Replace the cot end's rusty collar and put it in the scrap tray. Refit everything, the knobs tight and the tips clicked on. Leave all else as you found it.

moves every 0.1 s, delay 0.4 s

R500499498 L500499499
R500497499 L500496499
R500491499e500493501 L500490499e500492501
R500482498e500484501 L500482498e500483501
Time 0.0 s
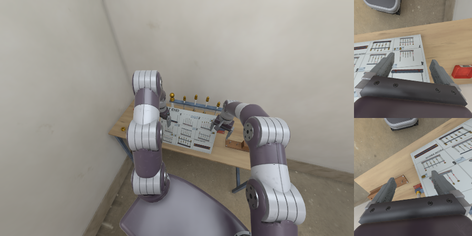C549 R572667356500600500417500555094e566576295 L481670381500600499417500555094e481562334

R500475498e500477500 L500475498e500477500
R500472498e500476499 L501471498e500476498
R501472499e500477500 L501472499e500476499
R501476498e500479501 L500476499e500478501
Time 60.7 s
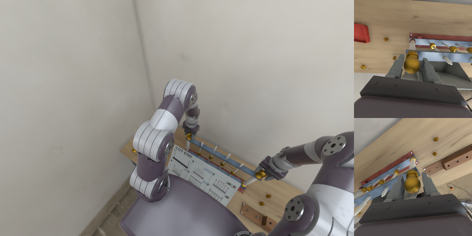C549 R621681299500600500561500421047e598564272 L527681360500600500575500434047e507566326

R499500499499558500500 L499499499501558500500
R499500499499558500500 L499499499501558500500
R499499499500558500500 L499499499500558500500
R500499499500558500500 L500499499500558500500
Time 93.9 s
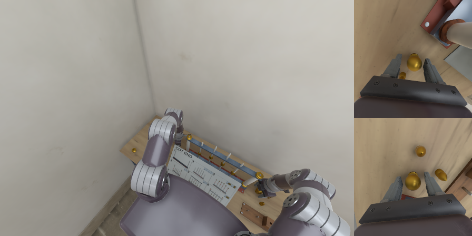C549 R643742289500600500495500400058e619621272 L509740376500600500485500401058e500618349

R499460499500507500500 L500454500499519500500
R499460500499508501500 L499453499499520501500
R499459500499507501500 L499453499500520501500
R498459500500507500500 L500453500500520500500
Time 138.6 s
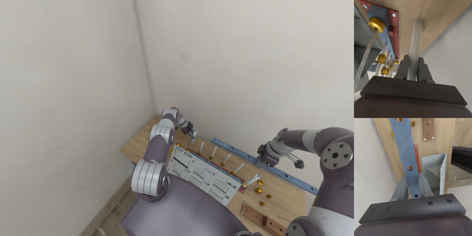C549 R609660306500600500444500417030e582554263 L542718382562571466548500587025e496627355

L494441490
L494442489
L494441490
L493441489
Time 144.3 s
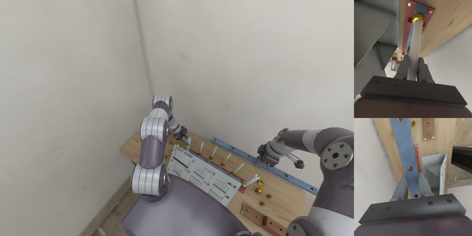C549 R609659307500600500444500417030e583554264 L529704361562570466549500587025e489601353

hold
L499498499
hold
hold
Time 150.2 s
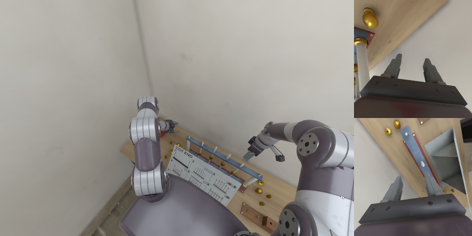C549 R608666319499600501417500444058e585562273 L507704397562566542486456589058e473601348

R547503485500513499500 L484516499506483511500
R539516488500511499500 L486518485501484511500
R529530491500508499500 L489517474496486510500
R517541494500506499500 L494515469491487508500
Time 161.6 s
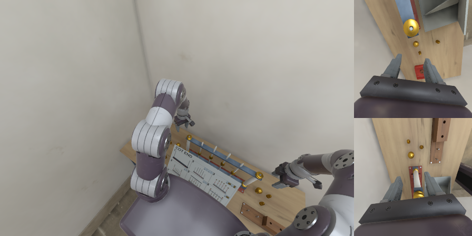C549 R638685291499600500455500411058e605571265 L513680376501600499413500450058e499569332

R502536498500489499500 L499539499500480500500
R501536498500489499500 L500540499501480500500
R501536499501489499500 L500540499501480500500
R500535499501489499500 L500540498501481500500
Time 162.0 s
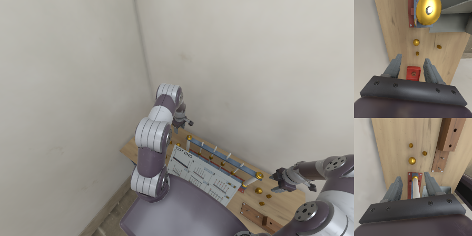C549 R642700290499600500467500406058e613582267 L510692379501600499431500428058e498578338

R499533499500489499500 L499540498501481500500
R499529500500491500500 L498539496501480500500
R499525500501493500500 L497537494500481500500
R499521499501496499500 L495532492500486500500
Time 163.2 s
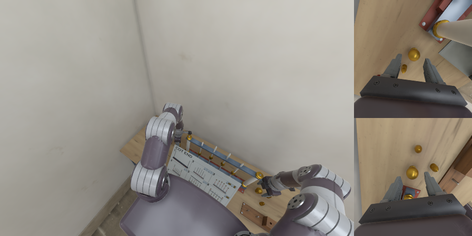C549 R642731289500600500496500400058e619611272 L508731376500600500485500401058e500610348

R501511500 L500512498
R502523500 L500524496
R501527500 L500527497
R500522500 L500522499
R499515500 L499516498
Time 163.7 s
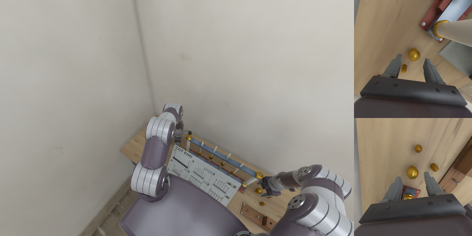C549 R643732289500600500496500400058e619611272 L508731376500600500485500401058e500610348

R499510499 L499511498
hold
hold
hold
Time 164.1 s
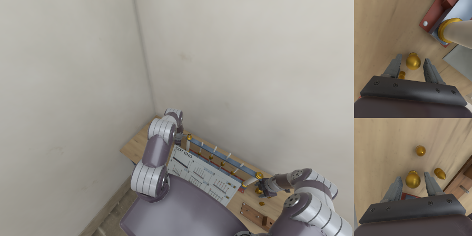C549 R643742289499600500496500400058e619620272 L508742375500600500485500401058e500620348

R499500499500500500460 L500499499500500500460
R500499500500500500460 L499499499500499500460
R500499500500500500460 L499499500500500499460
R499499499500500500490
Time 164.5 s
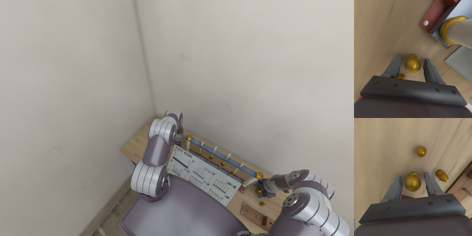C549 R643744290500600500496500400058e619623272 L508744375500600500485500401058e500623348

R499499499500500500490 L500499499500500500500
R500499499500500500490
hold
hold
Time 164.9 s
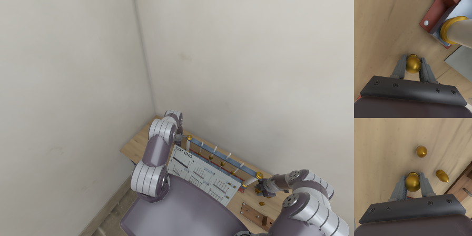C549 R643744290500600500496500400035e619623272 L508744375501600500485500401035e500622348

hold
L499499500
hold
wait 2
R501487502 L500487499500499500500
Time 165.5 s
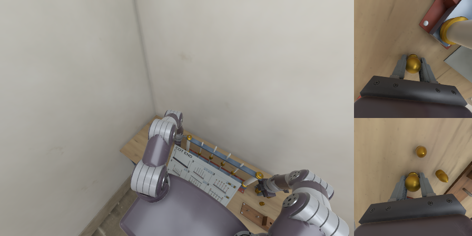C549 R643744290499600500496500400035e619624272 L508744375500600500485500401035e500622348

R502474505500498500500 L500474499500497500500
R504461507500496500500 L499462499500491500500
R504453506500493500500 L499456499500485500500
R503447504500492500500 L499451500500482500500
R501445502500492500500 L499451499499481500500
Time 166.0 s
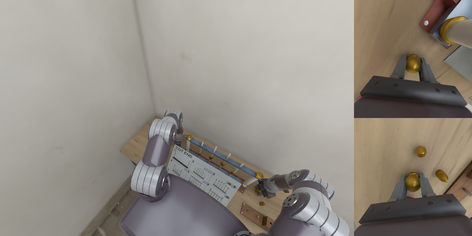C549 R643743290500600500496500400035e619622272 L508742375500600500486500401035e500621348

R500445500500492500500 L499451499499481500500
R500445500499492501500 L500452500499481500500
R499444499499492501500 L500452500500481500500
R499444499500492500500 L500451499500480500500
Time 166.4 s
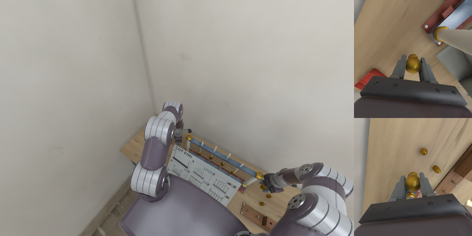C549 R645725292500600500504500400035e618606272 L508725375500600501504501400035e499604347

R500444499500492500500 L499451499499480500500
R499444500500492501500 L499451499499481500500
R496445500499492501500 L500451499499481500500
R491448501499490501500 L502451498500481500500
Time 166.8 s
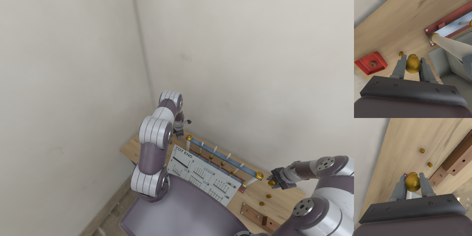C549 R645702293500600500516500401035e614587269 L508706375500600500531500405035e498587342

R476463503500487500500 L510454490500483500500
R460480506500484500500 L519459481500486500500
R452492507500482501500 L528473472499489500500
R453497506500482501500 L533487469499492499500
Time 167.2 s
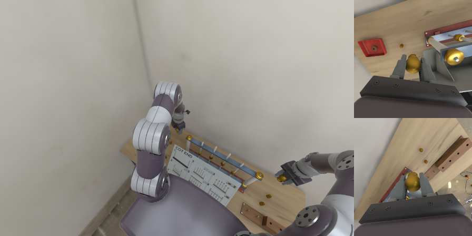C549 R644679293500600500527500404035e607570264 L508686375500600500556500417035e496572335

R461499505500485501500 L530496472499495499500
R471500504500489501500 L522498478499497499500
R484499502500493501500 L512499487
hold
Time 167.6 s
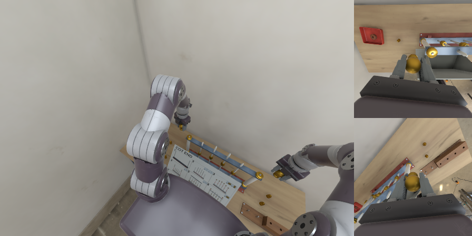C549 R631669295501600500547499412035e597561263 L515670368500600501572501430035e498561324

R498499499
hold
hold
hold
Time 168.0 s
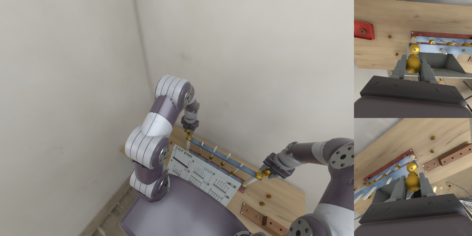C549 R619669297500600500561500421035e590558263 L525669359500600500575500434035e502559319

hold
R502509501 L502509501
R504518503 L504518503
R504521503 L504521503
R503517502 L503517502
R501511500 L500511500
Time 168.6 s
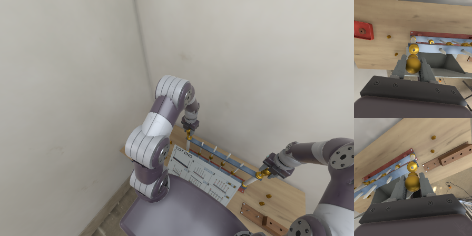C549 R618669297500600500562500421035e590558263 L525669359501600500575499434035e502559319

R499507499 L499506499
R499504498 L499504498
R499504499500504500500 L499504499501503500500
R499503499500523500500 L499502498500523500500
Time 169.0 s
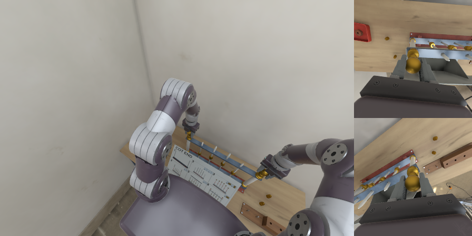C549 R620677298500600499562500421035e593563267 L526677360500600500575499434035e505564323

R499503499500544500500 L499503498500544501500
R499503499500556500500 L499503498500556501500
R499503499500559500500 L499503498501559501500
R499503499500559500500 L499503498501559501500
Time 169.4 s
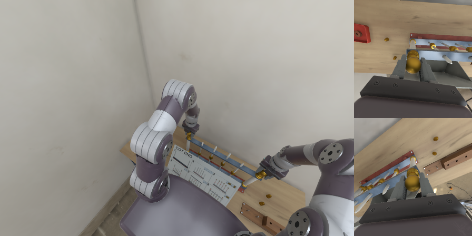C549 R620679299500600500560500420035e594565268 L527679361501600501574500433035e506566325

R499503499500559500500 L499503498501558501500
R499503498500559500500 L499502498501559501500
R499503498500559500500 L499502498501559501500
R499503498499559500500 L499502498501559501500
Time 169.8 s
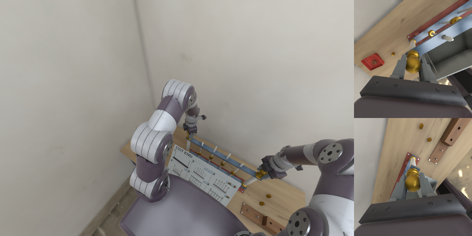C549 R620679299500600500493500400035e595565269 L527679361501600500512500401035e506566325

R499503498499559500500 L499502498501559500500
R499503498500558500500 L499502498501559500500
R498503498500559500500 L499502498501559500500
R498503498499559500500 L499502498500558500500
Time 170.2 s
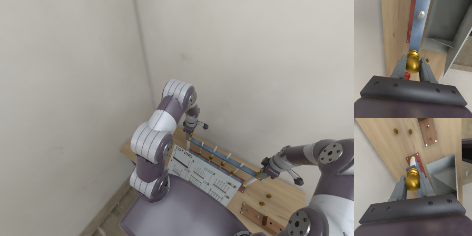C549 R620679299500600500421500438035e595565268 L527679361500600500435500424035e506566325

R498503498499559500500 L499502498500558500500
R498503498499558500500 L499502498500559501500
R498503498499558500500 L499502498500559501500
R498503498499559500500 L498502498501558501500
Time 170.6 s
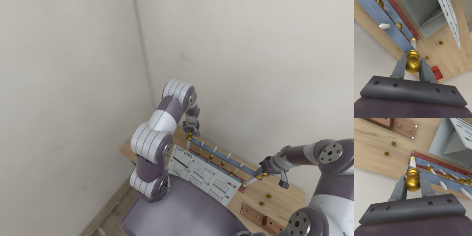C549 R620679299500600500401500517035e595565268 L527679361500600501400500498035e506566325

R498503498499559500500 L498502498501559501500
R498503498499559500500 L498502498501559501500
R498503498499559500500 L498502498501559501500
R498503498499559500500 L498502498501558501500
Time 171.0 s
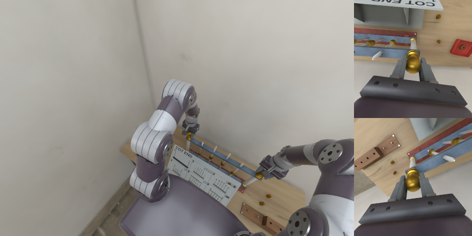C549 R621679299500600500446500584035e595565269 L527679361501600500431501573035e506566325

R498503499499558500500 L498502498502558501500
R498503499499558500500 L498502498502559501500
R498503499499559500500 L498502498501559500500
R498503499500559500500 L499502498501559500500
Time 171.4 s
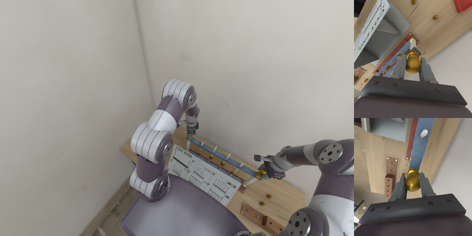C549 R620680299500600501527499596035e595565268 L527679361501600499508500600035e506566325

R498503499500559500500 L499502498501559500500
R498503499500559500500 L499502498501559500500
R498502499500555500500e501502503 L499502498500555500500e498504498
R498499499500535500500 L499499498500535500500
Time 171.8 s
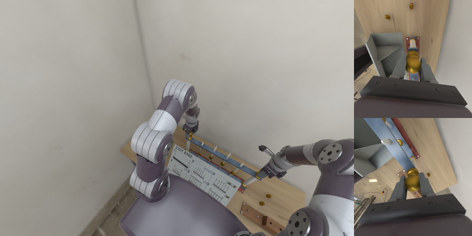C549 R620680299501600500589500545035e594565269 L527679361500600500579500561035e506566325

R498496499500514500500 L499496498500514500500
L499495498
hold
hold
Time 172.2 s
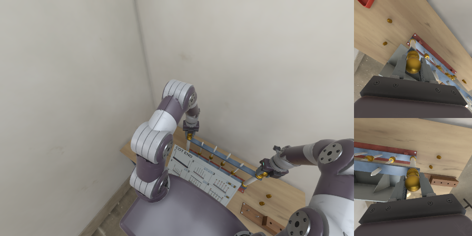C549 R620679299500600500594500465035e595565269 L527679361500600500599500484035e506566325

R498496499500500500512 L499495498500500500512
hold
hold
hold
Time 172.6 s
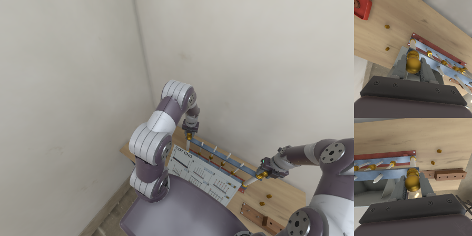C549 R620679298500600500589500454035e594564267 L526679360500600500596500472035e505566323

R500500501500488500500 L500501501500488500500
R501500500500466500500 L500500501500466500500
R500500499500449500500 L499500499500449500500
R499500498500443501500 L499499498500443499500
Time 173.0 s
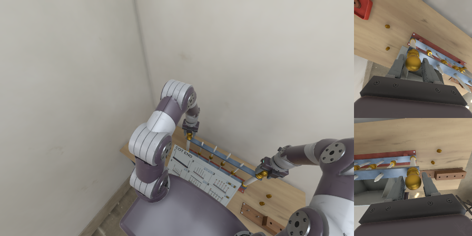C549 R620678299500600500589500454047e594564268 L526678360500600500596500472047e505565323

R499499499500442501500 L499499498500442499500
R499499499500442500500 L499500499499442500500
R500500499500442500500 L500500500499442500500
R500500499500442500500 L500500500500442500500
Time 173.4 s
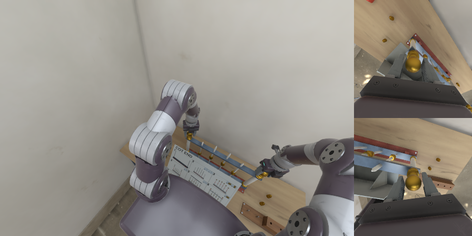C549 R620678299500600500600500494047e594564268 L526678360500600500599500513047e505565323

R500500499500442501500 L499500499500442500500
R499499499500442501500 L499500498500442499500
R499499499500442501500 L499499499500442499500
R499499499500442500500 L499499499499442499500
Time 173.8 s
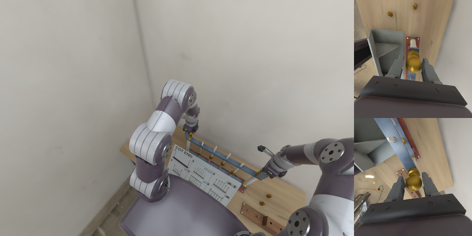C549 R620678299500600500571500570047e594564268 L526678360500600500557500582047e506565324

R499500499500442500500 L500500499499442500500
R499500499500442500500 L500500499499442500500
R500500499500442501500 L500500499500442500500
R500499499500442501500 L499499499500442499500
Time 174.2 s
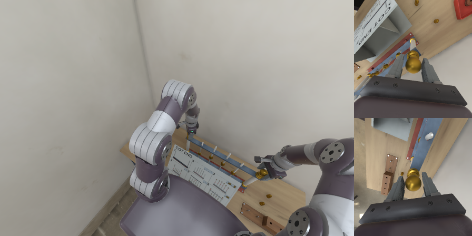C549 R620679299500600500496500600047e594564268 L526678360500600501477499597047e505565324

R500499499500442500500 L499499499500442499500
R499500499500442500500 L499500499499442499500
R499500499500442500500 L499500499499442499500
R499500500500442501500 L500500500500442500500
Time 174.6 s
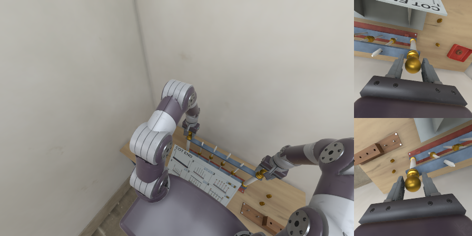C549 R620679299500600500423500564047e594564268 L526679360500600500412500548047e506565324

R499499500500442501500 L500499500500442500500
R500499499501442500500 L500499499500442500500
R500499499501442500500 L499499499500442499500
R499500499500442500500 L499500499500442499500
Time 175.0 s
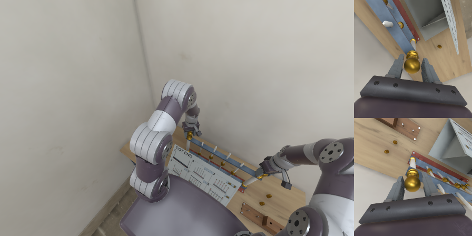C549 R620679299500600499401500485047e594564268 L526679360501600500406501467047e506566324

R499500499500442500500 L499500499500442499500
R499499499500442500500 L500500499499442500500
R500499499500442500500 L500499499499442500500
R500499499500442500500 L500499499500442500500
